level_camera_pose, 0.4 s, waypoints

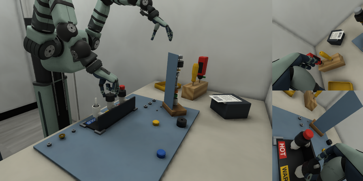R -100 242 605, 0 100 1, 100 0 2, 19, tips 13 17 104, 13 61 106, 5 36 55, -8 34 50. L 139 33 929, 0 100 0, -96 0 27, 81, tips 13 10 103, 18 -89 104, 3 -89 105, -11 -90 102. Base. Camera 352, 1 34 94, 100 -2 0
R475561401500600501600500502019t500500500i500500500m500500500r500500500 L535508482500600500404500527081t500500500i500500500m500500500r500500500 B500500500

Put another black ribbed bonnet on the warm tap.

R475561401500600501574501433005t501505499i501492498m500501499r500501499 L535508483500600500404500527081
